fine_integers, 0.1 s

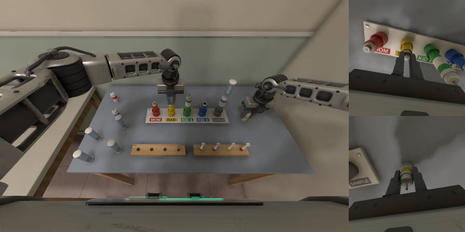R 470 -379 39, 1 0 -100, 0 -100 0, 27. L 504 16 111, 0 0 -100, 0 -100 0, 13. Base. Head 0 54. Camera 112 0 536, 58 0 -81, 0 -100 0
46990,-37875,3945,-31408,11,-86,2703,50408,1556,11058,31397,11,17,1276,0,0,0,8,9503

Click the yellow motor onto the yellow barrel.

46932,-37770,4447,-31404,22,-78,1804,50418,1587,10998,31394,39,37,948,-9,-6,-1,6,9501
